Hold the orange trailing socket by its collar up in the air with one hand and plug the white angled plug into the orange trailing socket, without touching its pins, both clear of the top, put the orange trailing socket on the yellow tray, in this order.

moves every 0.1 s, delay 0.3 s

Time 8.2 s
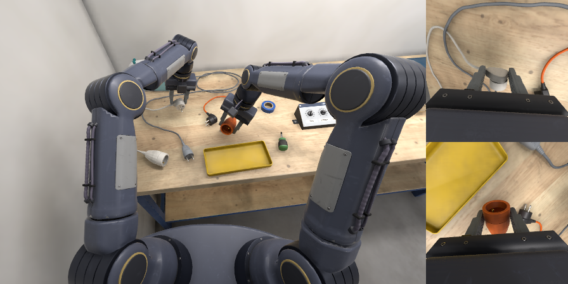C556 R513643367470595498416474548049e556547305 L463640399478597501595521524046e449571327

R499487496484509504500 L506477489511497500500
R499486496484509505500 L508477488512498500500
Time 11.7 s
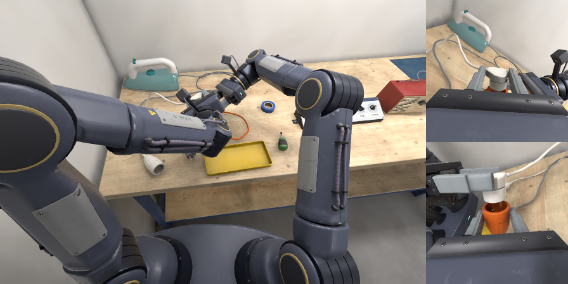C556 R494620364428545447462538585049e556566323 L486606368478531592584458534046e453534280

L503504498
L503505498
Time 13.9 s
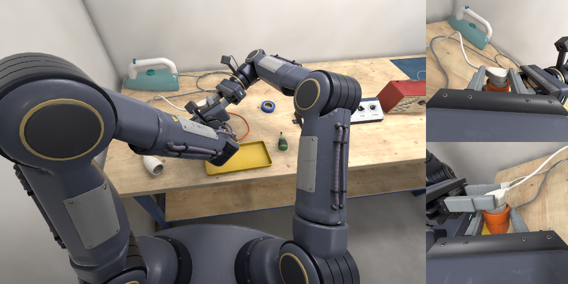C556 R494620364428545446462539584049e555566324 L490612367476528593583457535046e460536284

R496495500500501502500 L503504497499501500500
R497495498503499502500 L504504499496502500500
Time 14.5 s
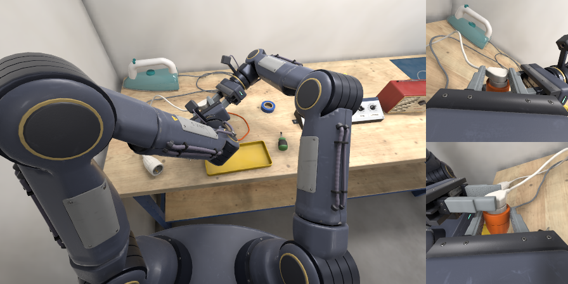C556 R494620364429546447462538584049e555566323 L490612368476530592584458535046e460536284

R497494499501500501500 L503503497497501500500
R496494501498502502500 L502503494500500500500
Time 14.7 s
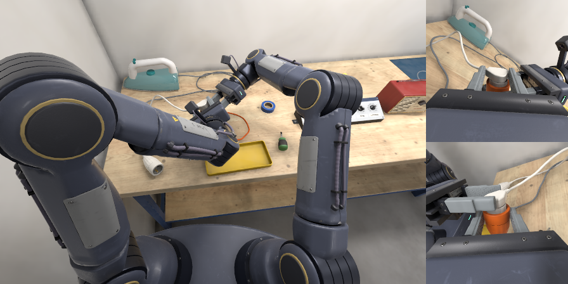C556 R494620364428545447462539584049e555566324 L490612367476529593583457535046e460536284

R496495500500501502500 L502504497499501500500
R497495498503499501500 L504504500496502500500
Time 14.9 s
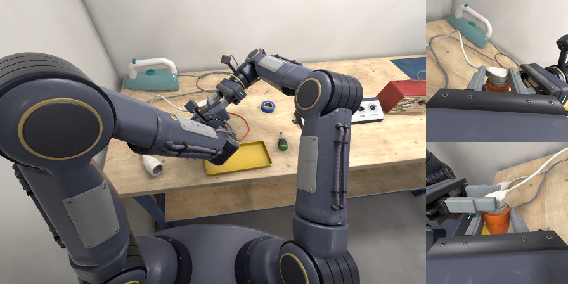C556 R494620364429546447462538584049e555566323 L490612368477530592584458535046e460536284

R497494499501500501500 L503503497497502500500
R496494501497502502500 L502503494500500500500
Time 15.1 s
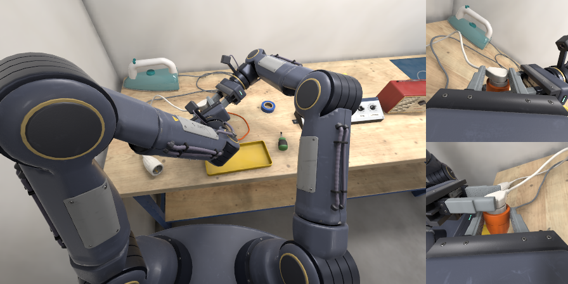C556 R494620364428545447462539584049e555566324 L490612367476529593583457535046e460536284

R496495500499501502500 L502504497499501500500
R497495498503499501500 L504504500497502500500
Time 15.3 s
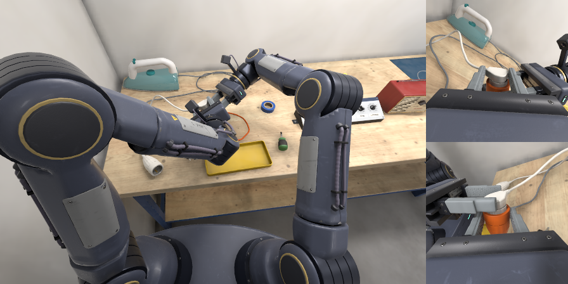C556 R494620364429546447462538584049e555566323 L490612368477531592584458535046e460536284

R497494498501500501500 L503503497
R496494500498501502500 L502503495499500500500
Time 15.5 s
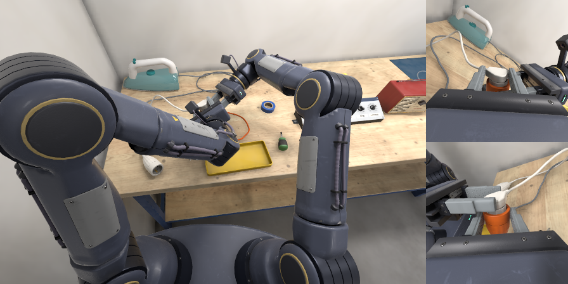C556 R494620364428545447462539584049e555566324 L490612367475529592583457535046e460536284

hold
R497494500500501501500 L503504497
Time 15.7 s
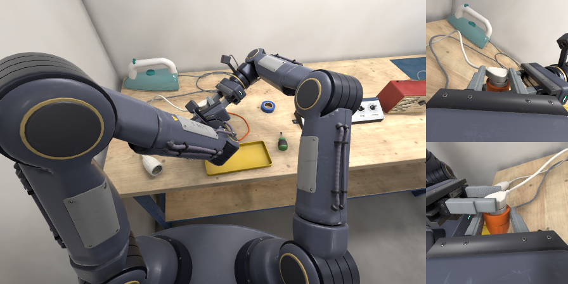C556 R494620364429546447462538584049e555566323 L490612368477530592584458535046e460536284

R497494499501501501500 L503503497498502499500
hold
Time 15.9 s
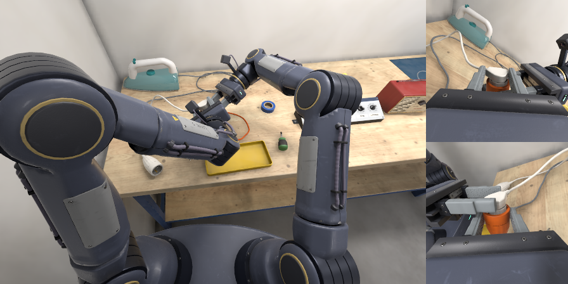C556 R494620364428545446462539584049e555566324 L490612367475529592583458536046e460536284

hold
hold
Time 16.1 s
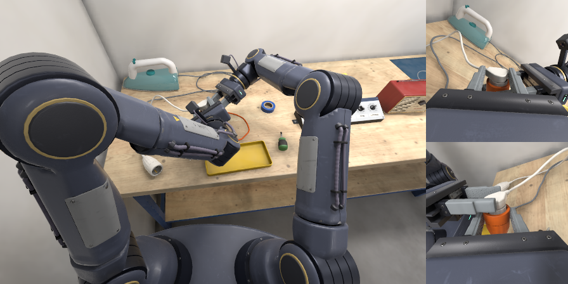C556 R494620364428545447462539584049e555566324 L490612367476529592583457535046e461536284

hold
hold
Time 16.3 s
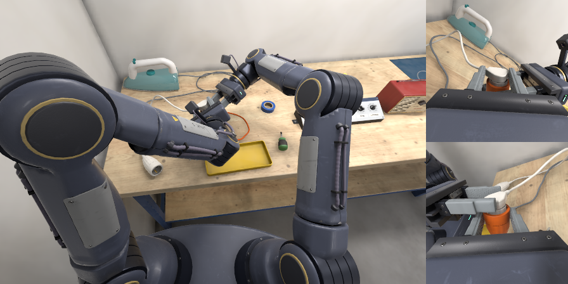C556 R494620364428545447462539584049e555566323 L490612367476529593583457535046e460536284

hold
R496494501499501502500 L502504496499501500500
R496494502 L502504495
R497494500501500502500 L504504497497501500500
R497493498503499501500 L505504499496502500500
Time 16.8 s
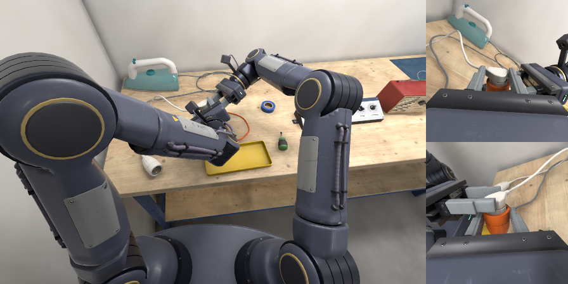C556 R494620364428545447462539584049e555566323 L490612367476529593583457535046e460536284

R496493499501500501500 L504504496498502500500
R495493501498502502500 L502504494500501500500
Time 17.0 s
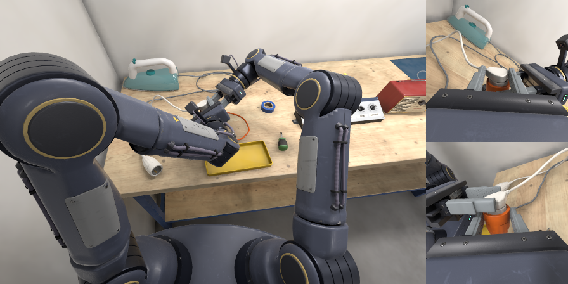C556 R494620364428545447462539584049e555566324 L490612367476529593583457535046e461536284

R496494500499501502500 L503505497498501500500
R496494498502500502500 L504505499496502500500
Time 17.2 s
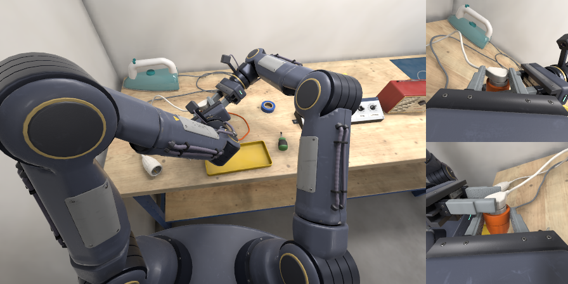C556 R494620364429546447462538584049e555566323 L490612368476530592583457535046e460536284

R496493499501500502500 L503504496497502500500
R496493501498502502500 L502504494500501500500
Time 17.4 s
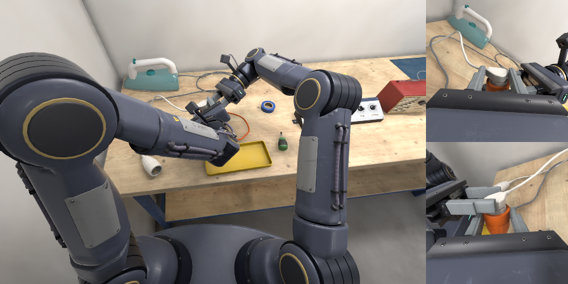C556 R494620364429545447462539584049e555566324 L490612367476529593583457535046e461536285

R496494500500501502500 L503504497498501500500
R497494498503499502500 L504505499496502500500
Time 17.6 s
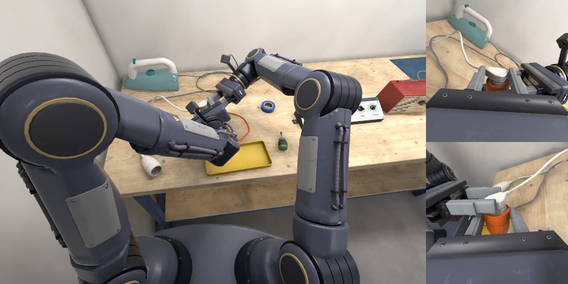C556 R494620364429546447462538584049e555566323 L490612367476530592583458535046e460536284

R496493499501500501500 L503504497497501500500
R496493501497502502500 L502504494500500499500
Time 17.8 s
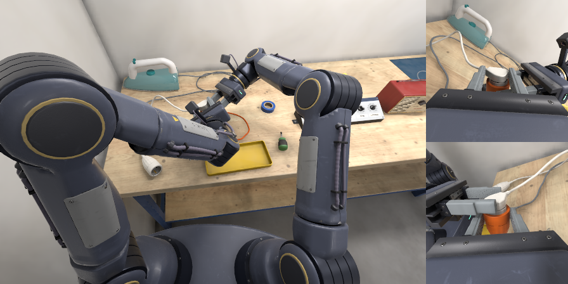C556 R494619364428545447462539584049e555566324 L490612367476529593583457535046e461536285

R496494500499501502500 L503504497499501500500
R496494498503500502500 L504505500496502500500
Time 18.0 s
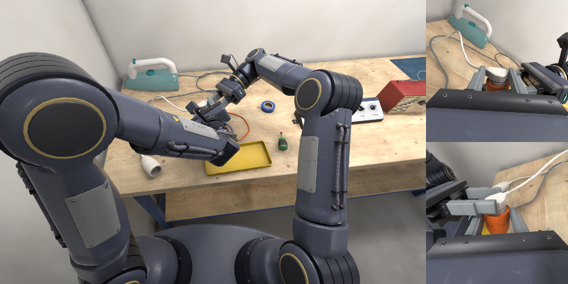C556 R494620364429546447462538584049e555566323 L490612367476530592584458535046e460536284

R496493499501500502500 L503504497497502500500
R496493501498502502500 L502503494500500500500
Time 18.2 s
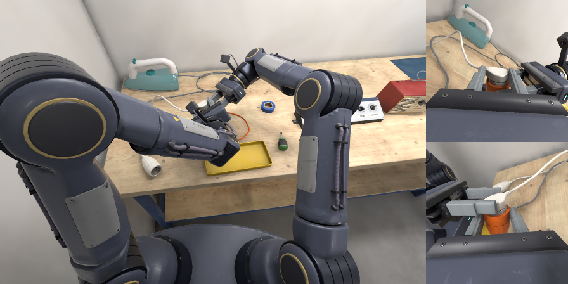C556 R494619364429545446462539584049e555566324 L490612367476529593583457535046e461536285

R496494500500501502500 L503504497498501500500
R497494498503499501500 L504504499496502500500
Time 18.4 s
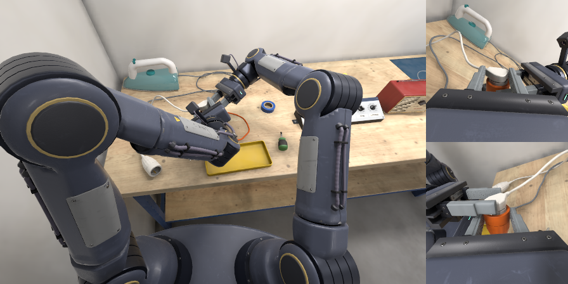C556 R494620364428546447462538584049e555566323 L490612367476530592584458535046e461536285

R496494499501500501500 L503504497498501500500
R496494501497502502500 L502504494500500499500
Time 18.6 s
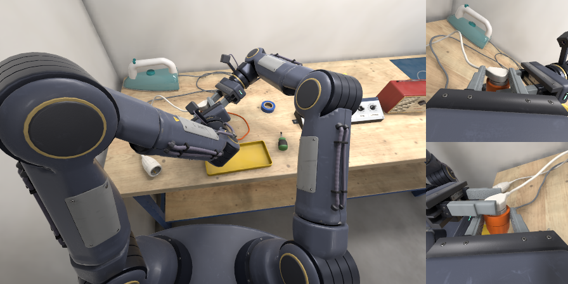C556 R494619364428545447462539584049e555566324 L490612367476529593583457535046e461536285

R496494500499501502500 L503504497498501499500
R496494499503499501500 L504504499496502500500
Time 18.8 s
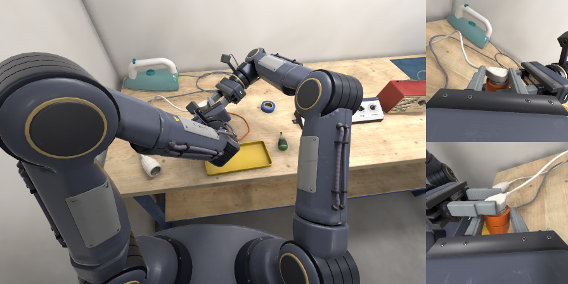C556 R494619364429546447462538584049e555566323 L490612367476530592584458535046e461536285

R496494499501500502500 L503503496498502500500
R496494501498502502500 L502503494500501500500
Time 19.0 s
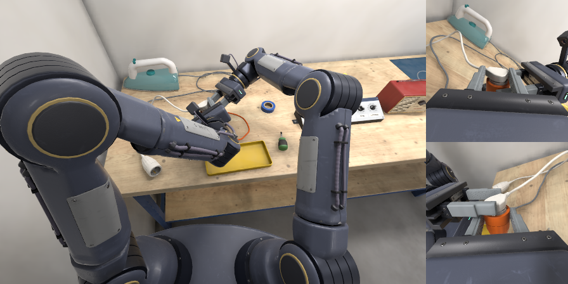C556 R494619364428545447462539584049e555566324 L490613367476529593583457535046e461537285

R496494500500501502500 L503504497498501500500
R496494499503500501500 L504504500496502500500
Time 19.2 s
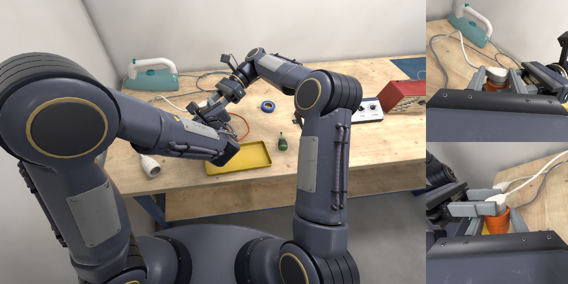C556 R494619364429546447462538584049e555566323 L490613367476530592583458535046e461536285

R496494499501500501500 L503504497497502500500
R496494500498501502500 L502504495499501499500
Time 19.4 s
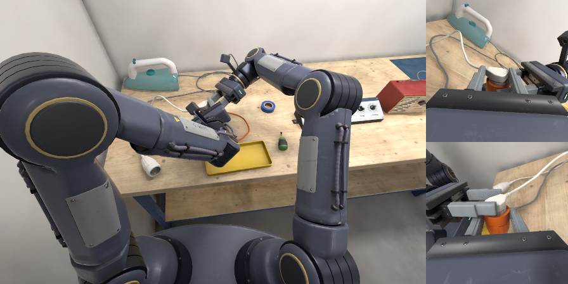C556 R494619364428545447462539584049e555566324 L490613367476529593583457535046e461536285

hold
R497494500500501502500 L504504497
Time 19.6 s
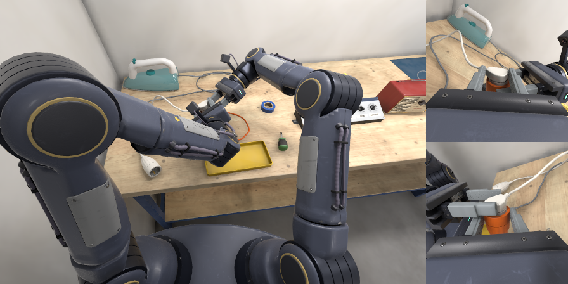C556 R494619364429546447462538584049e555566323 L490613367476530592584458535046e461536285

hold
hold
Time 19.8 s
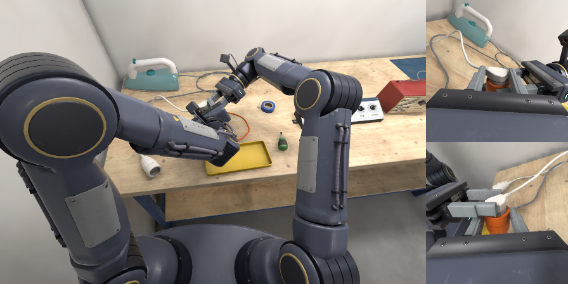C556 R494619364429546447462539584049e555566324 L490613367476530592583457535046e461536285

hold
hold
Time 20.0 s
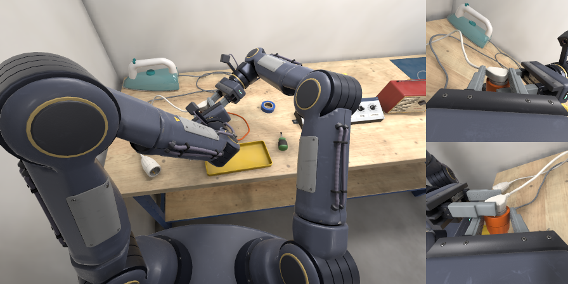C556 R494619364428545447462539584049e555566323 L490613367476529593583457535045e461537285

hold
R497496499 L501501497
R498498499 L500499498
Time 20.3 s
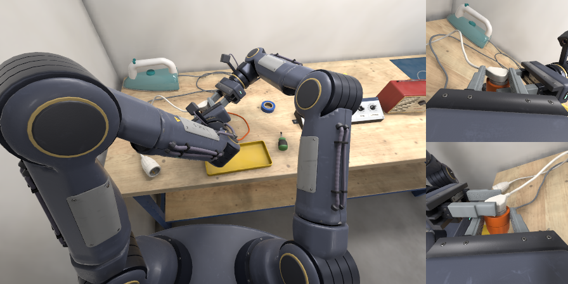C556 R494619364428545447462539584049e555566323 L490613367476529593583457535045e461537285

R499500499 L500498498498501500500
R500501499 L500497498
R501501499
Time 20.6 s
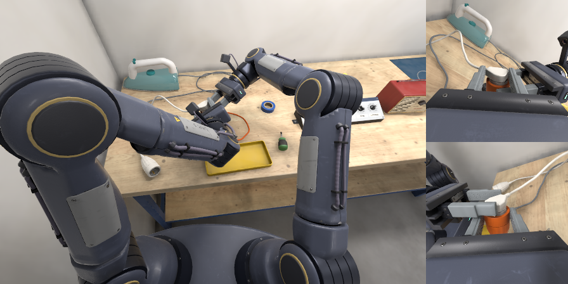C556 R494619364428545447462539584049e555566323 L490613367476530593583457535046e461536285

hold
L499497499
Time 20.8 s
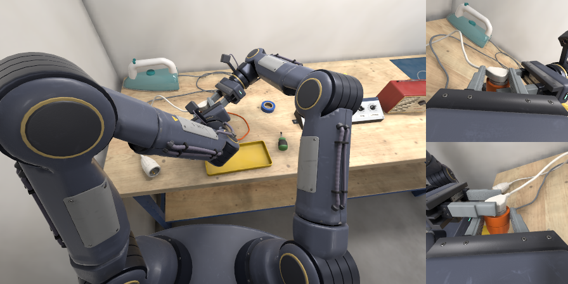C556 R494619364428544447462538584049e556566323 L490613367477531592584458535046e460536284

hold
hold
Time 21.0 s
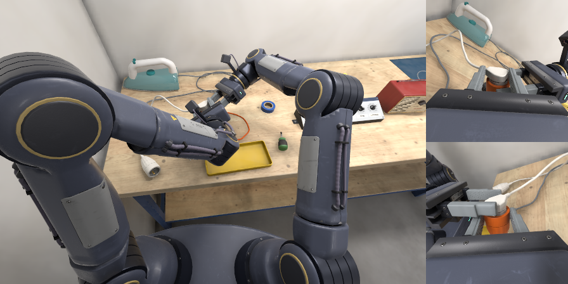C556 R494619364427544447462538584049e556566323 L490613367477532592584458535045e460536284

L499498499501500500511
hold
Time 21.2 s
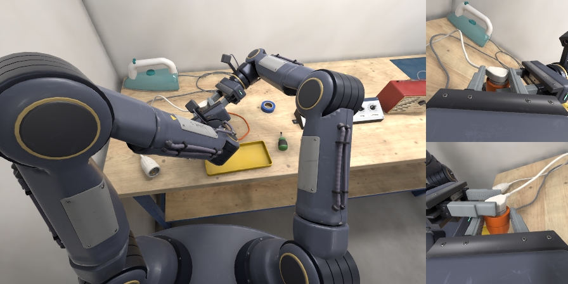C556 R494619364427544448462538585049e556566323 L490612367477532592584458535045e459536284

hold
hold
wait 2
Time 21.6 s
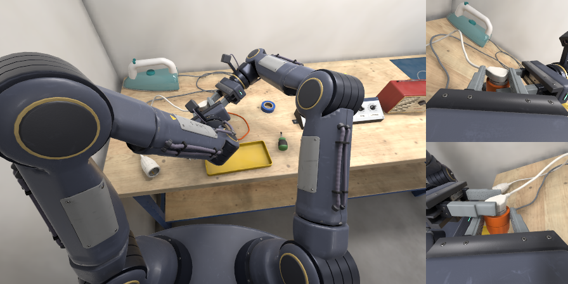C556 R494619364427544448462538585049e556566323 L490612367477532592584458535045e459536284

L501499496
R499498499 L503497489
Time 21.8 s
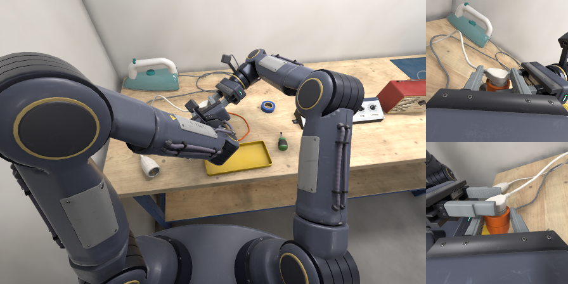C556 R494619364427544447462538584049e556566323 L490612367477531592584458535057e459536284

R499497498501499501500 L505495482
R499497498 L506492476
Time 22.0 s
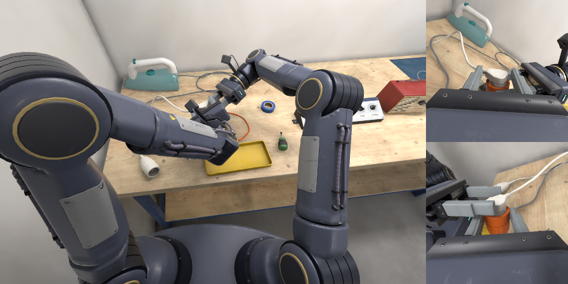C556 R494620364427544447462538584049e556566323 L490612367477531592584458535056e459536284

R501497497500500500500 L504489478499500499500
R506495493501502497500 L498482491497501497500
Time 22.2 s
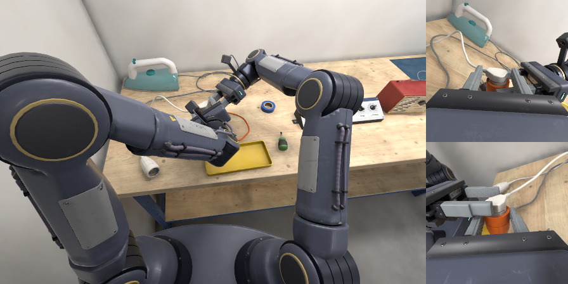C556 R494619364427544447462538584049e556566323 L491612365477531592584458535056e459536283

R511492488504503494500 L492475505496502495500
R514492483507503490500 L488468512494502493500
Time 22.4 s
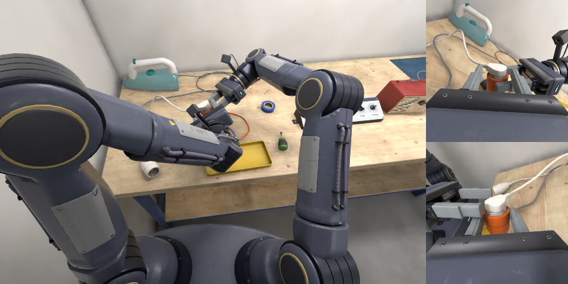C556 R494619364428544447461537584049e556566323 L492610361477531592584458535056e458535281

R516496480510502487500 L487466513494503492500
R515500480511502486500 L488467512494503493500
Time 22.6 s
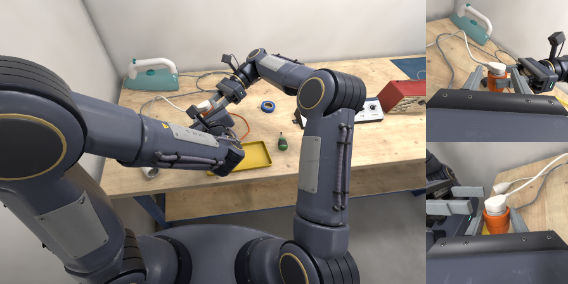C556 R495618363428546448463537585049e556564322 L492607358478533592583457535056e455533278

R513504481512501487500 L490471511495503494500
R511507483512501487500 L492474510496503495500
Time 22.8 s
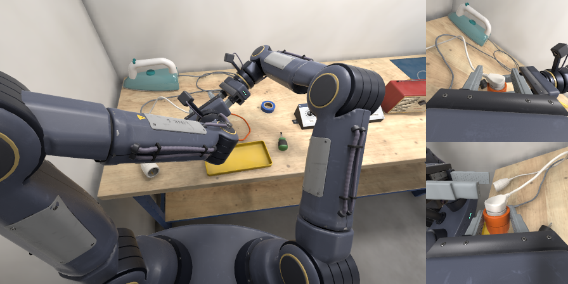C556 R498617360430553452467535588049e558558316 L490601361481538591582455536056e447533274

R511508485513501487500 L492476509496502495500
R509509486513501487500 L492478507496502495500
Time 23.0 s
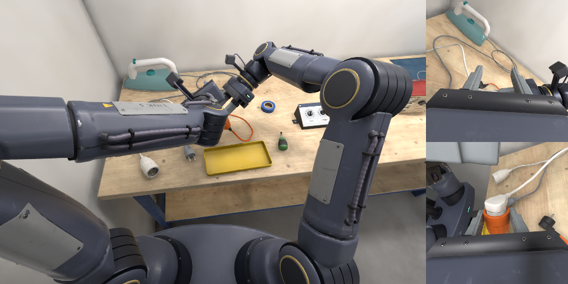C556 R501617356435563458472531591049e559551309 L487594364486543589580452536056e440532271

R508510487513500487500 L493479507497502495500
R507512488513500487500 L493480507497502496500
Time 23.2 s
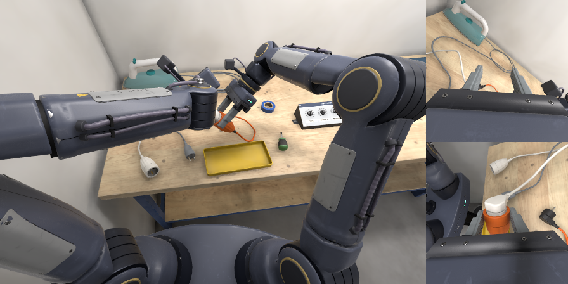C556 R503619352441572465475525594049e559546303 L485588366489546588579450536056e435532268

R506512489513500488500 L493480507497501496500
R506512490513500488500 L494481506497501496500
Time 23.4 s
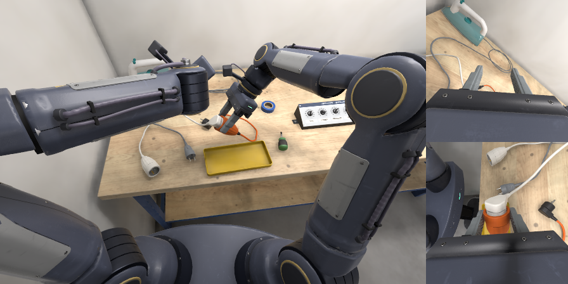C556 R505621350447581473478518596049e559542297 L484584368492549587577448536056e433533267

R506513491513501488500 L494482506497502496500
R505514491513501488500 L494482505497502497500
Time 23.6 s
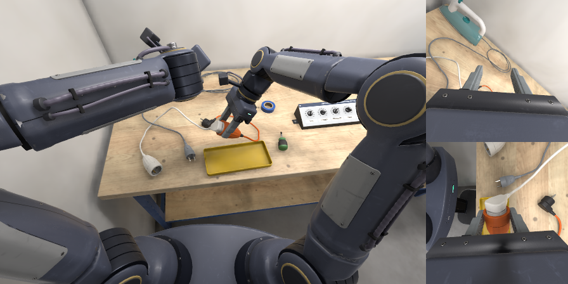C556 R507623347455588481479510597049e559539292 L482579370495552586576446537056e431533266

R504514492513501487500 L494483505497502497500
R504514493513501488500 L495483505497501496500
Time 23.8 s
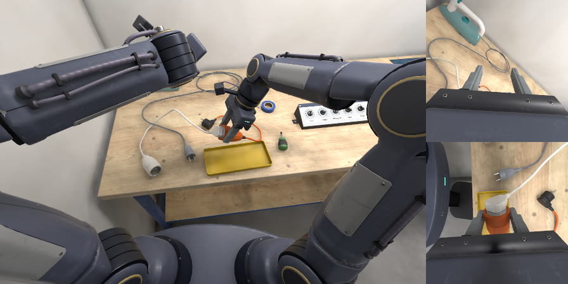C556 R508626345463592490480503598049e559537287 L481576372497554584575445537056e430533265

R503515494514500488500 L494483506497501496500
R503515494514500488500 L495483506497502497500
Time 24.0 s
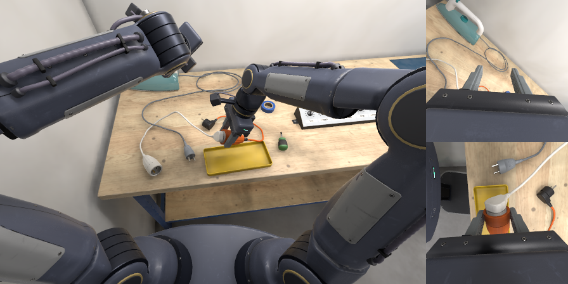C556 R509629344471596499480495598049e558535283 L479572373500556583574444538056e429533265

R503516494514500488500 L494482506497502497500
R502517496514501489500 L494482506497501496500
